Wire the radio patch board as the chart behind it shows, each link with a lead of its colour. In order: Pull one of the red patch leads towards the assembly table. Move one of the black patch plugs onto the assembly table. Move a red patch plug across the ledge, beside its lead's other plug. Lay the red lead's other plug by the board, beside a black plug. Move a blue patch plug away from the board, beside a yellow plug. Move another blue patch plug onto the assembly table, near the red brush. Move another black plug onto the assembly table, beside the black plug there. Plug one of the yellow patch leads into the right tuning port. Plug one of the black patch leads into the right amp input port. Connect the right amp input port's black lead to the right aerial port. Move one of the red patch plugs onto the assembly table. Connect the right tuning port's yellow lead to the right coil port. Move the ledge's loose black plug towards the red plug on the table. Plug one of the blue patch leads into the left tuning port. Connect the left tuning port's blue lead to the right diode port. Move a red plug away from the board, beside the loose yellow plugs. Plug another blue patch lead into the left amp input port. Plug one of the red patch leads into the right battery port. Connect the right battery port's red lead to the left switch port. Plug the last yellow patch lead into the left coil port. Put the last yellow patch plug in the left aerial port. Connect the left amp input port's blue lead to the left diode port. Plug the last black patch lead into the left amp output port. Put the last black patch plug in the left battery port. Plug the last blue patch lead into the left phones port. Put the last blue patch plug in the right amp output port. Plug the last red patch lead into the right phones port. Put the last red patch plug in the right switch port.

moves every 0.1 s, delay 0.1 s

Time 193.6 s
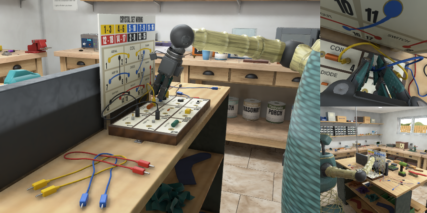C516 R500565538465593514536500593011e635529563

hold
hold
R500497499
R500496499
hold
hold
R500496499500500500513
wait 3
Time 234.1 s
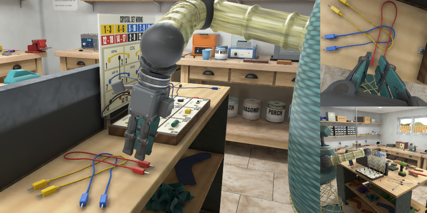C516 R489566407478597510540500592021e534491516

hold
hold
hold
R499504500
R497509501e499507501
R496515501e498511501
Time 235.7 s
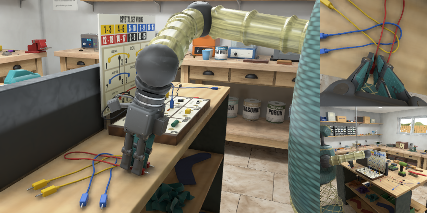C516 R487575408478597509539500592011e533497516

hold
R500497500
R499492499
R496485496500503500500
R492480493500506500500e494491490
R486476487501511500500e488489483
R481475482500516500500e484486476
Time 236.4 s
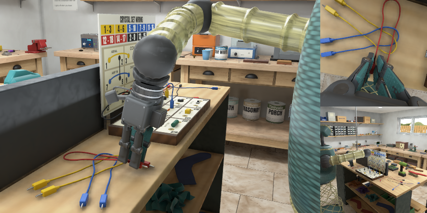C516 R484568406479597511545500589011e531492512

R476477476500521500500e479487468
R472483473499525499500e476492462
R469492472498526499500e476499462
R468499474498525498500e478505465
R468507477496524498500e481512470
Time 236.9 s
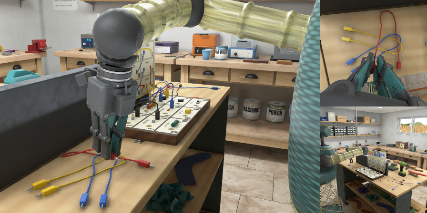C516 R472559394486598516575499566011e521489497

R469514480495521498500e484518475
R472520484495517499500e487520480
R476522487495514499500e490521485
R483522491496510500500e493518490
R489520494498506500500e496516495
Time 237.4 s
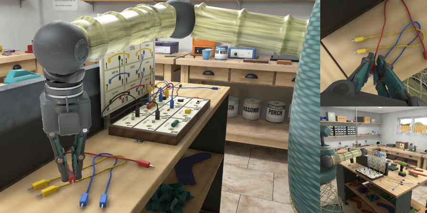C516 R456567383497599512594499535011e513498483

R495516497499503501500
R499512499
R500508500
R500504500
R500503500
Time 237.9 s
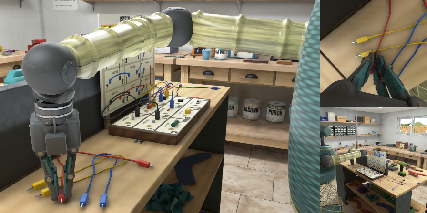C516 R453574382497599511596500529011e512502481

hold
hold
R500503500499500499513
hold
hold
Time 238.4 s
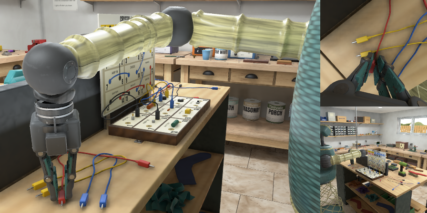C516 R454574382497599510596500529023e512502481

hold
R500501500
R501497500
R501490499
R500482498e501492500
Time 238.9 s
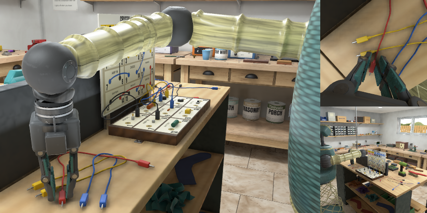C516 R453574382497599510596500529023e512502481

R501480498e500492498
R501485499e500493498
R500491499e500496499
hold
hold
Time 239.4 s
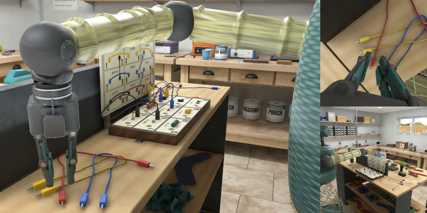C516 R454566381497599510596500529024e512498481

hold
hold
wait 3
R505498501500502500500
R510496502499505500500
R515496503497508499500
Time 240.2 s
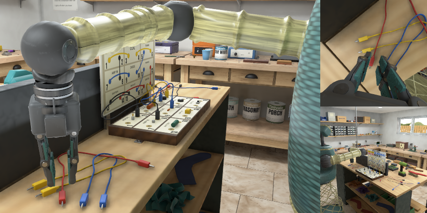C516 R455566381497599510596500527024e512498481

R518498503495511499500e507505517
R519501503495512499500e507510518
R518503502495512499500
R513505501496510499500
R507507501497506500500
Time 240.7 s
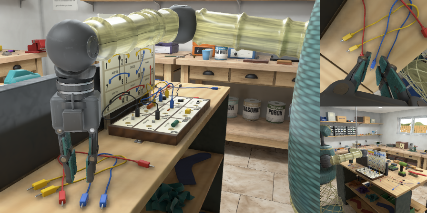C516 R465566383500600501600500506024e516501490

hold
R500501500500501500500
hold
hold
R500503501
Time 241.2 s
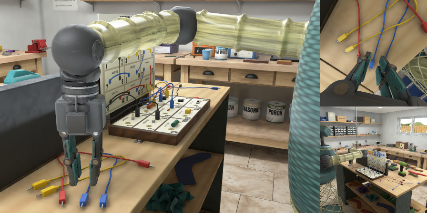C516 R465567383500600500600500503024e516502491

R500507501
R500511500e499510500
R500515500
R500517501
R501516501
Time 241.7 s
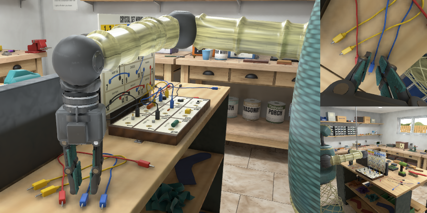C516 R465574383500600500600500504024e516505491

R501512500
R500508500e500506500
Re500505500
R500504500500500500490
R500504500500500500490
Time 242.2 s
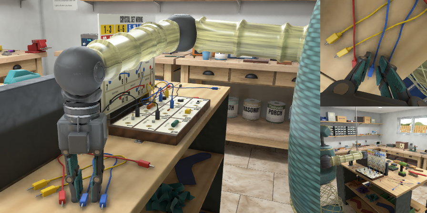C516 R465577383500600500600500504024e516507491

R500504500500500500490
R499504500500500500494
hold
hold
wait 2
R499499500500500500494
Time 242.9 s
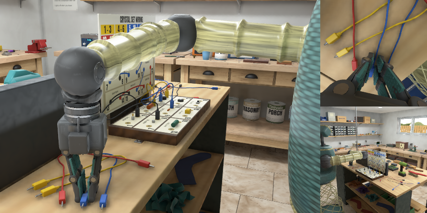C516 R465577383500600500600500504011e516507492

R499492501501499500494
R499481505502494500494e501489501
R500471509503487500500e503482503
R499466515505480501500e505477505
R498465520507475501500e506472504
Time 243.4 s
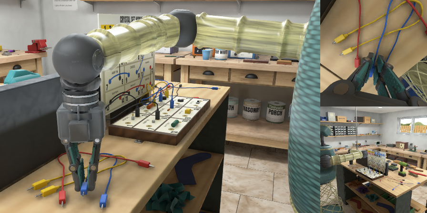C516 R465570385500600502599500513011e517502492

R497464522508472502500e509470508
R498466524508471503500e511473511
R498470529507471504500e515477517
R498474532506472505500e519481523
R499478536506471506500e523486529
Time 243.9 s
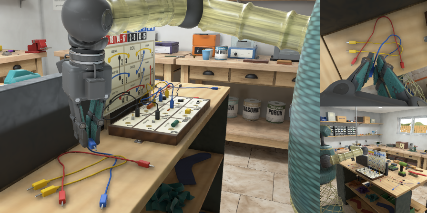C516 R463550400488598514577500564011e525487501

R500481538506471506500e526489532
R500483538505471506500e530492536
R501485537504471506500e533497538
R506493534503472507500e536504541
R513502530502472508500e539512543
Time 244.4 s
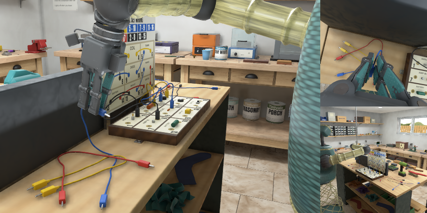C516 R463541419470595511533500594011e541484521

R520512526501471508500e542519543
R525519523500471508500e545525542
R526522522500471508500e549532543
R527523521499471508500
R527524521497471507500
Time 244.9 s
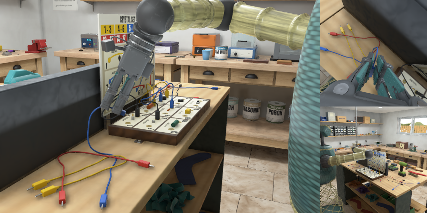C516 R473548432455589494485500599011e560494539

R526524521497471507500e559535533
R523525520496472507500e557535527
R519527518496475505506e549533521
R513525514497482504500
R509520511498489502500
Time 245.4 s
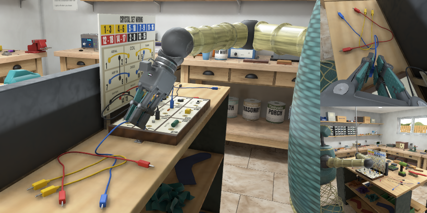C516 R487563444456582463436500577011e592514557

R507512507500495499500
R506502506502498498500
R506496506505499496500
R507493507507500494500
R508492509508500492500
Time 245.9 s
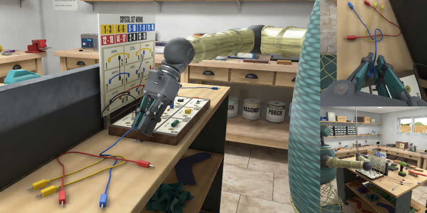C516 R490566447459582460430500572012e595514558

R508493509508500491500e491482497
R507495508507500492500e492486497
R506495507507500493500e492486497
R505494505506500495500
R502492503504501497490
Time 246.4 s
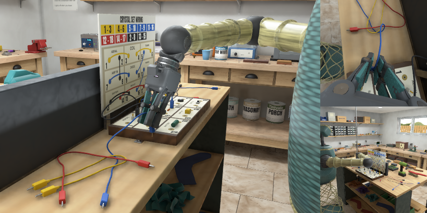C516 R494563451471591471430501572012e592506557

R500484503502504498500
R498476504501508499500
R494472510500515500500e503484499
R490476516500522500500e504484499
R488490520500526500500e502489499
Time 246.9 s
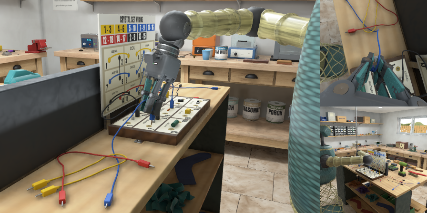C516 R493552455469593479443500582011e592496556

R489506520500525500500e500497499
R493515515500520500500e499503500
R499517510501513500500e500506501
R503513508e504505502
R505507508
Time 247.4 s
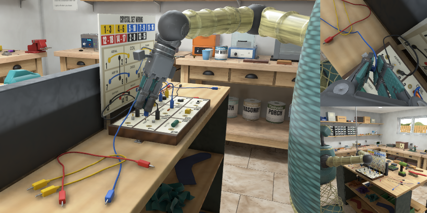C516 R489556463464593490474500597011e592497556

R506502506500500500500
R504501504
R502500502
hold
hold
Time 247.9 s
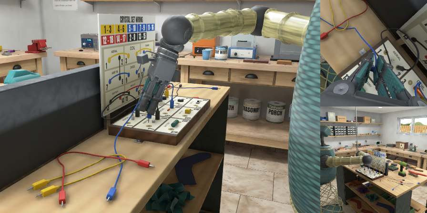C516 R491558466464593491476500597011e596497557

hold
hold
R499502499501500497500
R497503498502500494500
R496504498503500493500
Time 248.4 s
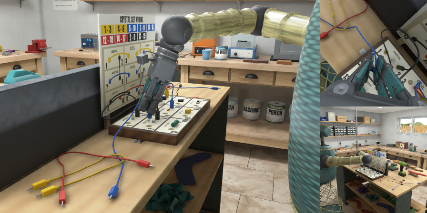C516 R491558466466593491476500597011e595497557

R497503498503500493500
R499503499503500495500
R499503499
R500504500500500500500e500506501
R500505500
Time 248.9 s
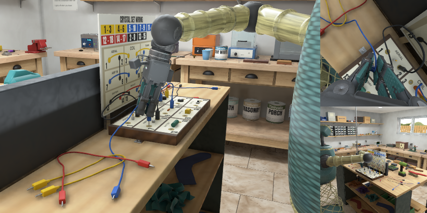C516 R490560465475597496475498597011e588494554

hold
R500501499
R500500499
hold
hold
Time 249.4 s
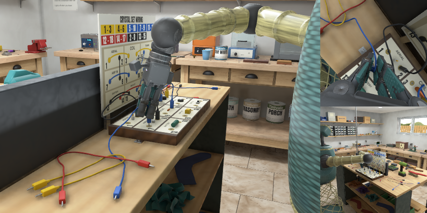C516 R490562465475597496475498597011e588496554

R500504500
R500507500
R499509500
R499510499
R499512499
R499515499
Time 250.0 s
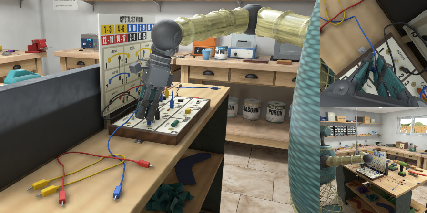C516 R490563465475597496475498597011e588496554

R498514500
R499511500
R499506500e501506501
R500501500e502503501
R500499500e502501501
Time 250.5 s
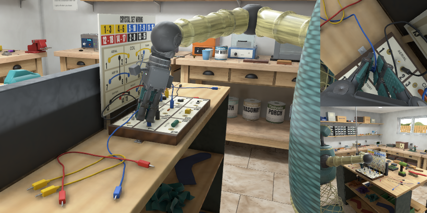C516 R490564465475597496475498597011e587497554

Re501502501
hold
R500498500
hold
hold
R500498499500500500513
